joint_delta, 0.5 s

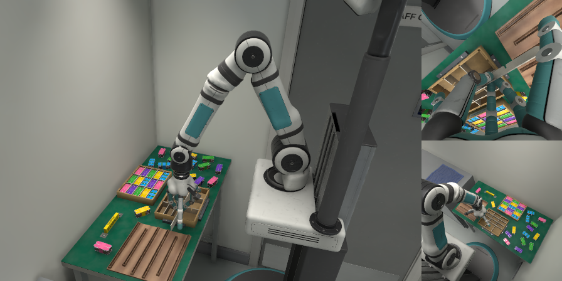R joints -7 20 136 1 24 9, 419 44 81, 1 1 -100, 100 -6 0, 3, tips 0 -8 146, 105 -34 135, 7 8 148, -7 7 148, -106 -35 135. Torso joints 684. Base. Camera 144 918 917, 17 -84 -51, -97 -22 4

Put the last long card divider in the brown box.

R643490535491475365497t500501499i501500500m497498498r503497498l500500500 B500500500
